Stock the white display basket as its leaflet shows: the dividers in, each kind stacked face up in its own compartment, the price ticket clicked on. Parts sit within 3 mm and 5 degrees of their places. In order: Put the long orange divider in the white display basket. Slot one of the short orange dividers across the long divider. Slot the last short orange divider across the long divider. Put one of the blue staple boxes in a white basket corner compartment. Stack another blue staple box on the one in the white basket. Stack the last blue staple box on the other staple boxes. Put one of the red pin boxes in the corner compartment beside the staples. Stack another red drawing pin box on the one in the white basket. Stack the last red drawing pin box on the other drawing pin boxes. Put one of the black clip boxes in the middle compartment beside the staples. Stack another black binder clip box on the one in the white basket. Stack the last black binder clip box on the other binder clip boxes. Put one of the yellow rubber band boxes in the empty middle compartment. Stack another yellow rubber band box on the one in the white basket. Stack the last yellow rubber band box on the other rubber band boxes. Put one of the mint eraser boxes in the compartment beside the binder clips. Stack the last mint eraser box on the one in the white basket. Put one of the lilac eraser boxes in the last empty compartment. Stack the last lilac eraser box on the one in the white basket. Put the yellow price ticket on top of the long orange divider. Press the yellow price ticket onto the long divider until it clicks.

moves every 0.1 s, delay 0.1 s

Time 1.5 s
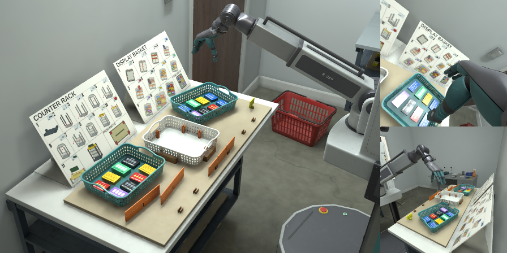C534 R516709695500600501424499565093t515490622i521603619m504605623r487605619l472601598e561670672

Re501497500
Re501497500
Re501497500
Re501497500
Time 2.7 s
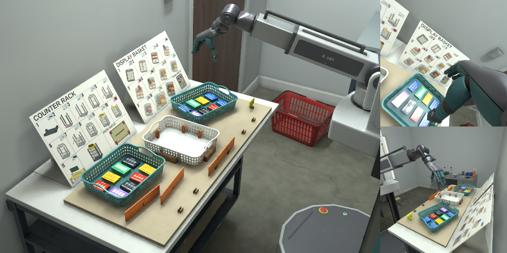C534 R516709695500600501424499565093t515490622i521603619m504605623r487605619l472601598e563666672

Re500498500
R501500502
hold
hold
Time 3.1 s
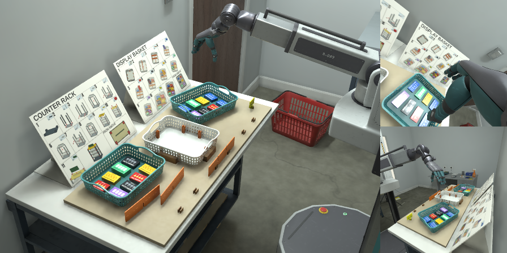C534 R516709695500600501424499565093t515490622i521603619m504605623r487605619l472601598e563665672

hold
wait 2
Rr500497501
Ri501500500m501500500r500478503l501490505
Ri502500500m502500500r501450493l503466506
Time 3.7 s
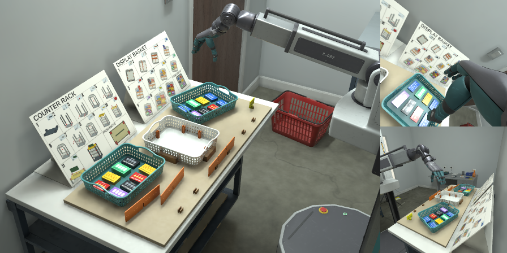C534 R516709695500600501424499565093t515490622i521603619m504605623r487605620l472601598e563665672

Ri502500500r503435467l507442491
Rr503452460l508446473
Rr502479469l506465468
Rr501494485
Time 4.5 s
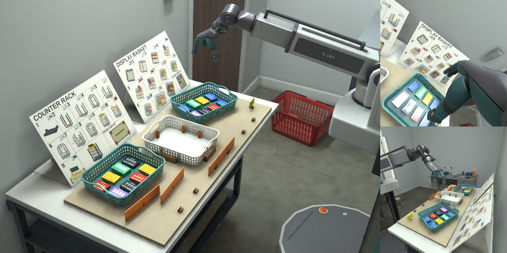C534 R516709694500600501424499565093t515491622i523603619m506605623r491532580l481533573e563665672

R505513478500498500500t500510500i500491503m500489500
R507519468500498500500t500511500i500491502m500489500
R509523461499497500500t500511500i500492502m501489500
R510525458499497500500t500510500i500492501m501489500
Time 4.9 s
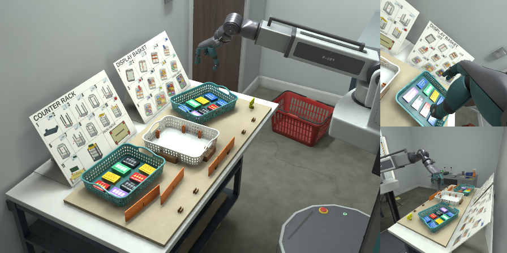C534 R518716682500600501422499563072t515504622i523591622m506591623r492531579l481533571e566670664

R510525457499497500500t500508500i500491500m500489500
R510525457499497500500t500506500i500490500m500489500
R510525457500497499500t500505500i500490500m500489500
R510525457500497499500t500505500i500490500m500489500
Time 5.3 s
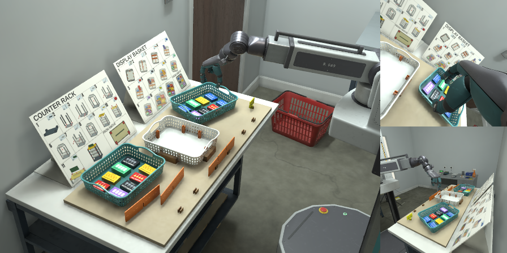C534 R523727663499600501420499560049t515514622i523580623m506577623r492531579l481533571e571680649

R509525457499497500500t500506500i500489500m500489500
R509524457499496500500t500507500i500489500m500494500
R509525457499496500500t500508500i500494500m500494500
R510525457499497500500t500508500i500494500
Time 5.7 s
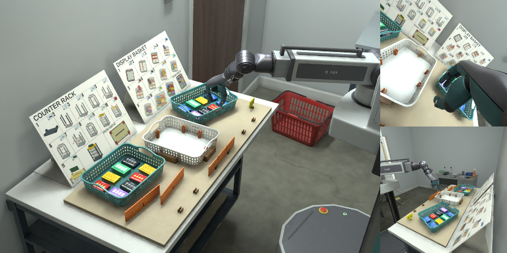C534 R527738643500600501417499555030t515521622i523567623m506565623r492531579l481533571e576689634

R510525457499497499500t500509500
R509524457499497499500t500505500
R509523458499497500500t500505500
R509521459499497500500t500504498i500498499m500498499r500500499l501499499
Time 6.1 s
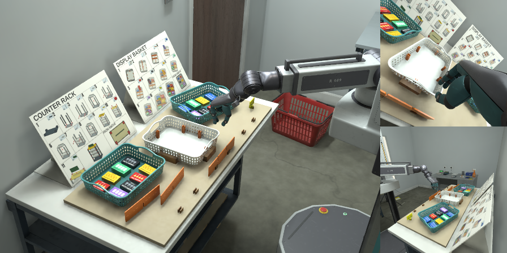C534 R530749624500600501414499552017t515530622i523562623m506562623r492531579l481533571e580697619

R508516465499497500500t499502500i501500500m500501500l501500500
R506512472t499501500m500501500
R504507482499499499500i500501500m500501500
R502503490499499499500
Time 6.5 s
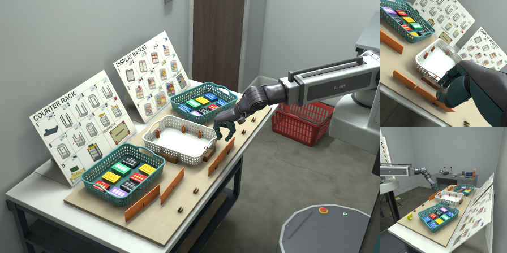C534 R533756609500600500413499549015t515532622i524562623m506563623r492531578l482532570e584704607

R501501497
hold
hold
hold
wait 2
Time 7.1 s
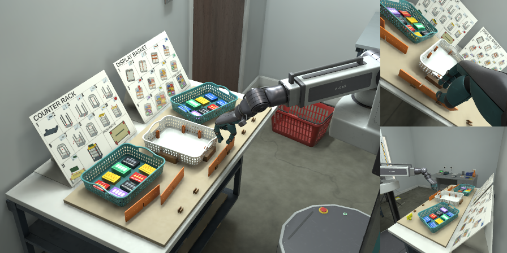C534 R534756607500600500412500548015t515533622i524562622m506562623r492531578l482533571e584704605

hold
R500499502
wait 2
R499504502
R498510502
R497518501
R497524501
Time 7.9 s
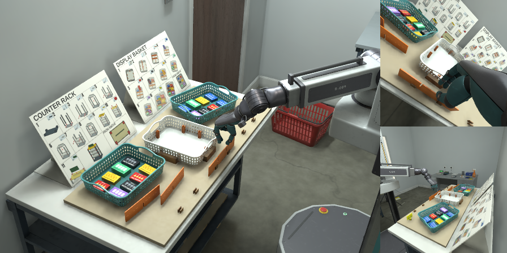C534 R534759607500600500412500548015t515533622i524562622m506562623r492531578l482533571e583706605

R498526501
R499524501
R500518501
R500511501
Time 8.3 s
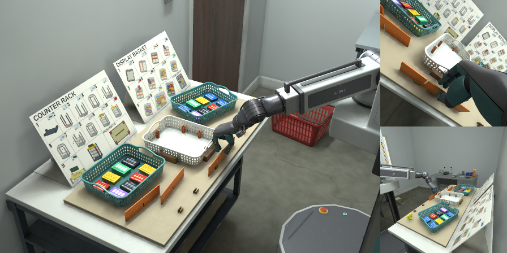C534 R533768607500600500412500548015t515533622i524562622m506562623r492532578l482533571e582714605

hold
hold
hold
Rt500504500m500497500
Rt500506500i500498500m500496500
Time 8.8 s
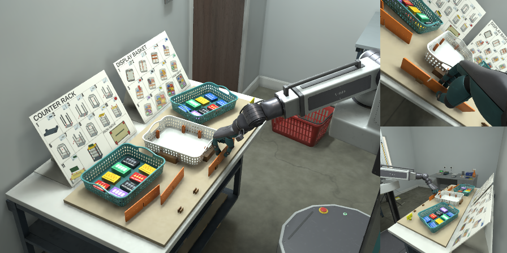C534 R533772607500600500412500548015t515533622i524562622m506562623r492532578l482533571e582717605

Rm500496500
Rt500505500m500495500
Rt500505500i500498500m500495500
Ri500497499m500495500
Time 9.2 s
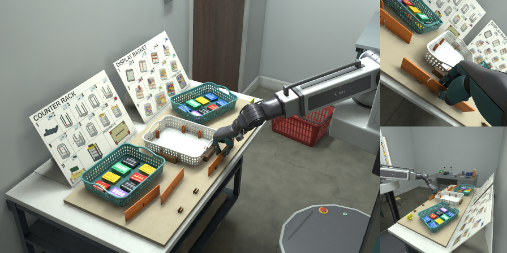C534 R533772607500600500412500548005t515538622i524560622m506558623r492532578l482533571e582717605

Rt500500499m499500500
hold
Rt500500499i500502500m500500499
Ri500502501
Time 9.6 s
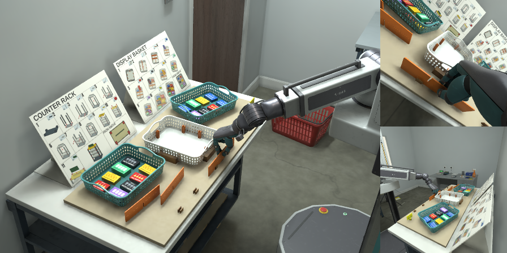C534 R533772607500600500412500548002t515539622i523557621m506556623r492532578l482533571e582717605

Rt500499500i500502501
hold
R500500501i500499500
Ri500496499
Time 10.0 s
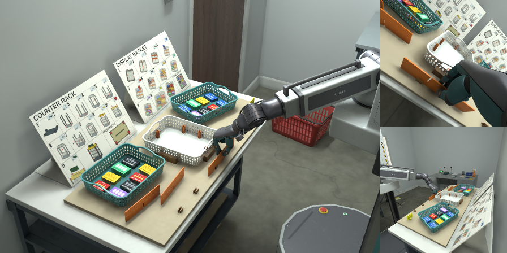C534 R533772607500600500412500548004t515538622i524560622m506556623r492532578l482533571e582717605

Ri500496499
Ri500496499
hold
Ri500497499
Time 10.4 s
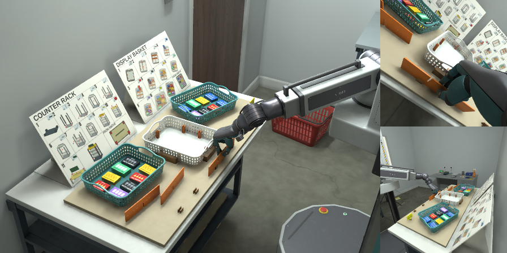C534 R533772607500600500412500548003t515538622i524556621m506556623r492532578l482533571e582717605

Ri500501500
Rt501506498i499499500m500497499r500499498l501500499
Rt502512496i499496499m499495498r500499496l501499496
Rt502515494i499493498m499493497
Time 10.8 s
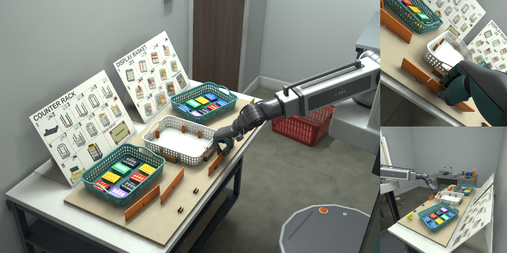C534 R533772607500600500412500548002t515539622i524555621m506555622r492531578l482532570e582717605

Rt502513495r500499496l502499496
Ri498493498m500493497r500499496l502500496
Rt502513495i498494498r500499496l502500496
Rr500499496l501499496
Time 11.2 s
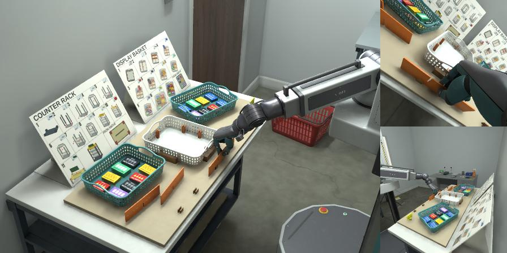C534 R533772607500600500412500548000t515540621i524554621m506554622r492530573l483531565e582717605

Rr500499496l500499496
R500497502
R500491502t501513494r500499496l500500497
R500480501r500499496
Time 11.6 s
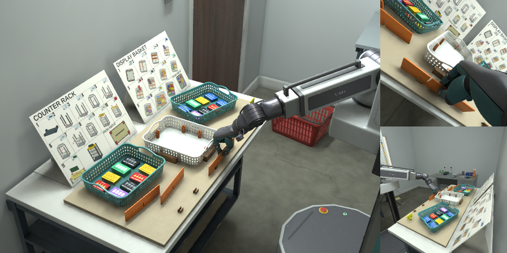C534 R533772607500600500412500548000t515540621i523554621m506554622r492529570l483530560e582717605

R499467501
R499459502500499500500r500500497l500501499
R498457502500497500500
R491463506500491500500
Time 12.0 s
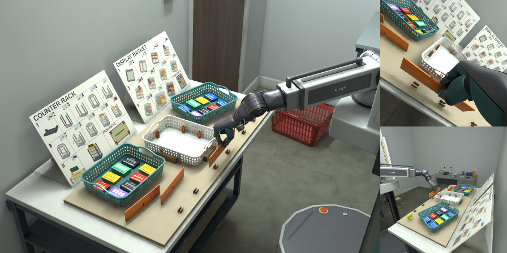C534 R533759607500600500412500548000t515540621i523554621m506554622r492528566l483531557e583706605

R481475511500480500500r500501498l501500500
R471488516499468500500
R465497520499461500500
R461501522499458501500
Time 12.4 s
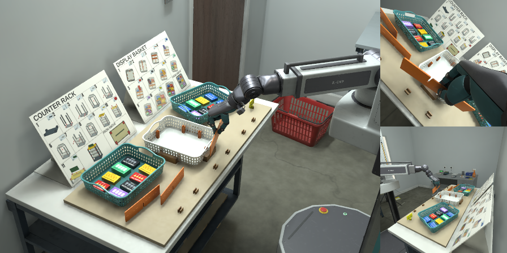C534 R525748611501600500402501521000t515540621i523554621m506554622r492529564l483531556e577697614

R460502522499456501500
R459502523499456501500
R460503523499456501500
R461505522498458501500
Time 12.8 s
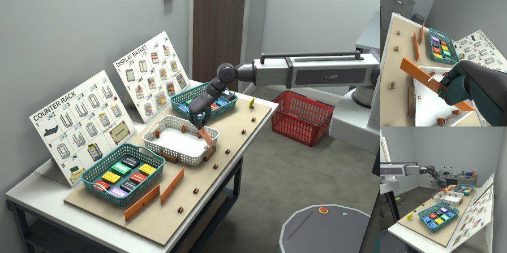C534 R511748619501600501406501466000t515540621i523554621m506554622r492529564l483531556e557698635

R464509520498461501500
R472515516499469500500
R484522510499481500500
R493522505499492500500
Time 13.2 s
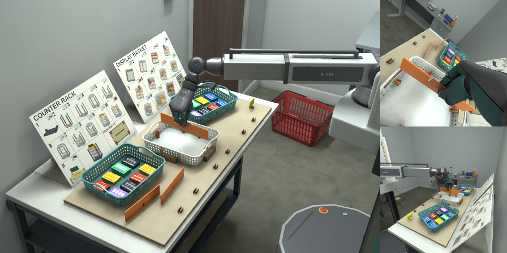C534 R494752628500600500446500416000t515540621i523554621m506554622r492529564l483531556e531701651

R498517502
R500509501500500500500
R500503501
hold
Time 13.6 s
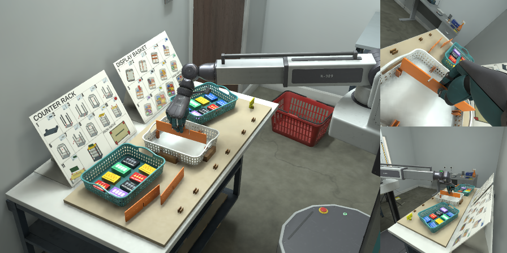C534 R492760629500600500452500412000t515540621i523554621m506554622r492529564l483531556e527708653

hold
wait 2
R501501501
R502503501499501501500
R503504502499502502500
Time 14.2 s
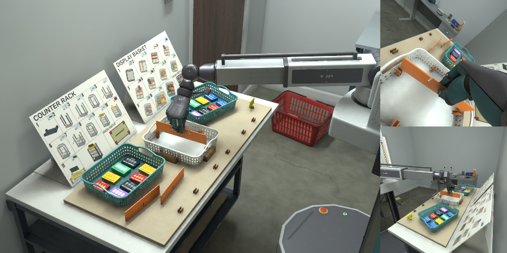C534 R492760629500600500452500412000t515540621i523554621m506554622r492529564l483531556e527708653

R502505502499502502500
R501506501
R500506501
R500505501
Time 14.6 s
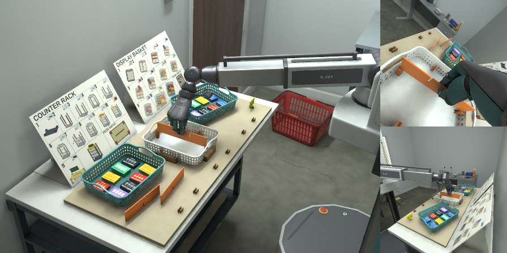C534 R493763629498600498450498413000t515540621i523554621m506554622r492529564l483531556e529711653

R500504501
R500505501
R500505501
R500505501
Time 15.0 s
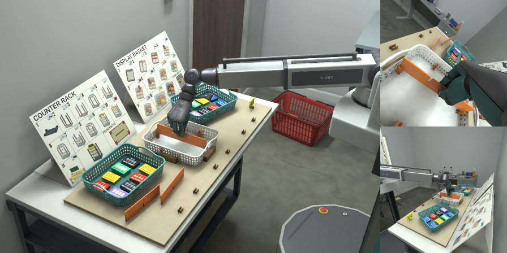C534 R492765629498600499450498413000t515540621i523554621m506554622r492529564l483531556e529713653

R501505501
R501506501
R500506501
R500505501
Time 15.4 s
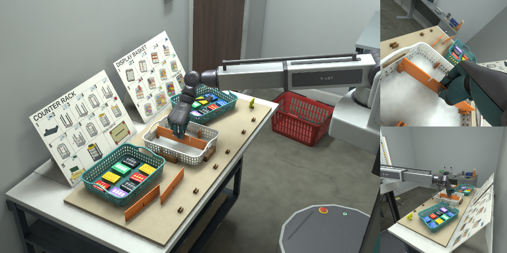C534 R493768629498600499450498413000t515540621i523554621m506554622r492529564l483531556e529715653

R500504501
R500505501
R500505501
R500505501
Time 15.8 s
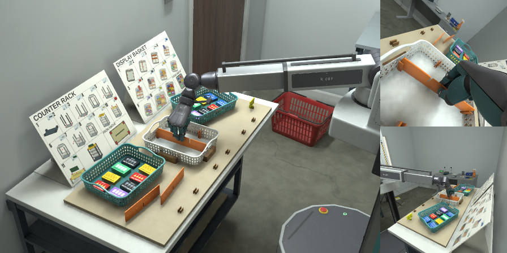C534 R492771629498600499450498413000t515540621i523554621m506554622r492529564l483531556e529717653

R500505501
hold
Rt501513495i500495498m499493496
R500500501
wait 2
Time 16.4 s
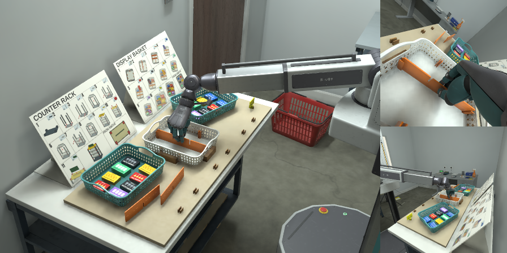C534 R492772629498600499450498413000t515540621i524553621m506554622r492529564l483531556e529719653

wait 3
Rt500507498i499498500m500497499
Rt500499500i499500500m500499500r500500501
Ri500501500m500501500r500500501
Rr500500499
Rt500500499i501501500m500501499r500500499
Rt500499500i500501501m500502500
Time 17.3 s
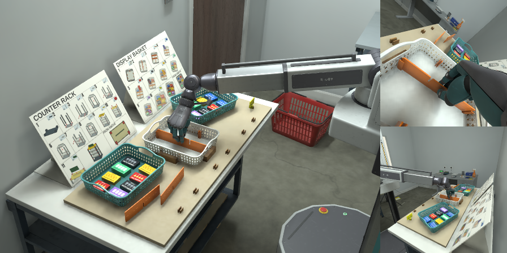C534 R492772629498600499450498413001t514538622i524554621m506555622r493529565l484531557e529719653

Rt500495500i500505501m500505500r499500500l500500501
Rt500494501i500508502m500506501r499500503l500499505
Ri500506501r499501509l499500508
Rt501499500l500500508
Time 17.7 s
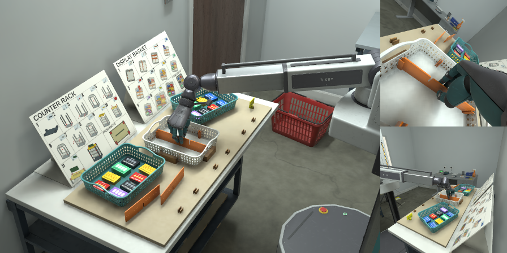C534 R492772629498600499450498413010t514535622i524559622m506560622r492529566l483531558e529719653

Rr500502506l500501508
Rr500502504
Rr500501503l500502505
Rl500501502
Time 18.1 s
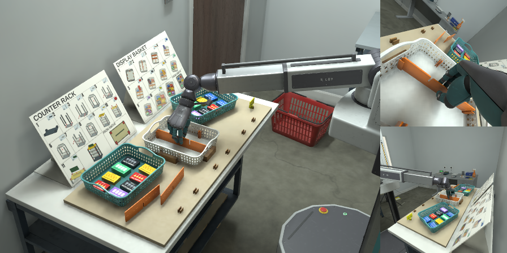C534 R492772629498600499450498413013t515533622i524562623m506562623r492531577l483531568e529719653

Rr500500501l500501502
R501496501
R501490501l500501502
R500480501
R500469501l500500501
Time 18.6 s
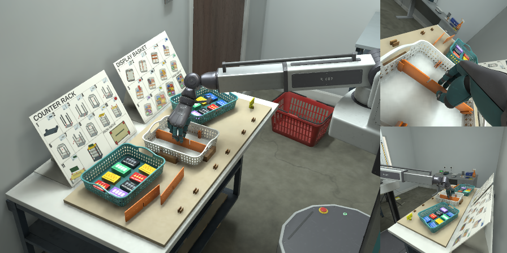C534 R493770629498600499450498413013t515533622i524562623m506562623r492531578l482532570e529717653

R499465497500504500500
R498468489500511500500
R497478477500522500500
R496488464499533501500
